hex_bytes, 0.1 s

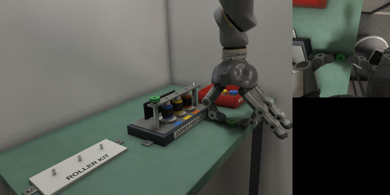R 217 268 563, 0 100 0, 74 0 -67, 37, tips 0 -31 157, 30 124 157, 0 29 160, -30 124 157. Camera 276, -3 30 96, 100 9 0

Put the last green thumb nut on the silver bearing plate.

800800800800800800C1B800800800800800800800800800800800800
